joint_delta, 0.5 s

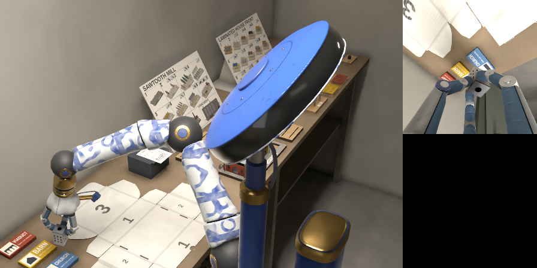R joints 36 40 68 95 -49 63 -64, 578 82 136, 23 -1 -97, -30 95 -8, 19, tips 0 -3 144, 21 11 146, -22 12 145. Torso joints 514. Base. Camera -380 869 1180, 44 -73 -53, -86 -51 -1

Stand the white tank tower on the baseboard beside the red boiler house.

R534445536570537481555485t500508495i483494492m515492493
